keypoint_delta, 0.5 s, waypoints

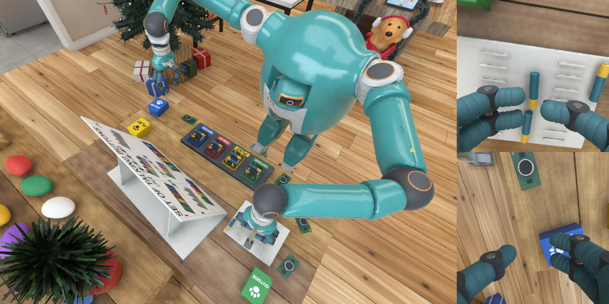R -217 579 733, 0 100 0, -71 0 -70, 32, tips 0 -25 145, 12 24 147, -12 25 147. L 102 672 185, 0 100 0, -85 0 52, 13, tips 0 15 129, 12 -15 131, -12 -15 131. Base. Camera 711, 3 82 58, 100 -4 0

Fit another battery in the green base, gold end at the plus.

R500500500503500503497501497t500500500i500500500m500500500 L498528501497500504505500499t500500500i500500500m500500500 B500500500
